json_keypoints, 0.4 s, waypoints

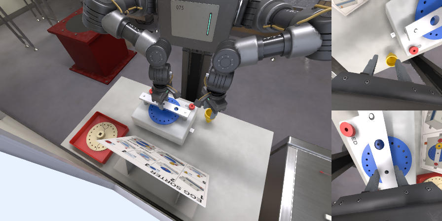R 467 -31 157, 0 0 -100, 99 -11 0, 40. L 461 187 190, 0 0 -100, -74 -68 0, 48. Base. Camera 867 177 787, -49 -24 -84, -36 93 -6
{"right": {"points": [467.3, -30.2, 277.4, 437.7, -27.3, 157.3, 497.3, -33.9, 157.4]}, "left": {"points": [462.0, 187.6, 310.0, 436.2, 164.4, 190.1, 486.7, 210.6, 189.9]}, "base": [0.0, 0.0, 0.000]}

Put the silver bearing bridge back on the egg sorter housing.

{"right": {"points": [466.9, -30.4, 268.4, 441.8, -28.0, 148.3, 492.7, -33.6, 148.5]}, "left": {"points": [461.6, 187.6, 310.1, 435.9, 164.4, 190.3, 486.4, 210.6, 190.0]}}
